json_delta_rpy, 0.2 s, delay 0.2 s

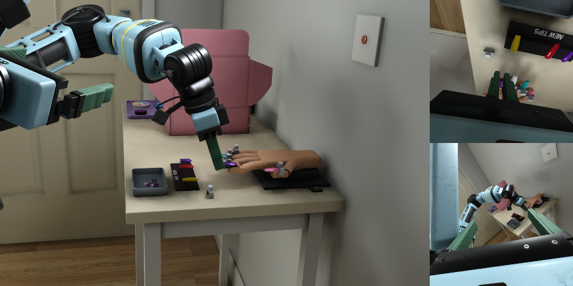R 387 -96 297, 37 93 -7, 88 -37 -29, 110. L 622 228 60, 31 0 -95, -2 100 0, 9. Camera 506 -648 399, 12 94 -32, 99 -11 4

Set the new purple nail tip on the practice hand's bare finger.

{"left": {"position": {"x": -0.4, "y": -0.4, "z": -2.3}, "rotation": {"roll": 0.2, "pitch": -2.8, "yaw": -0.1}}}
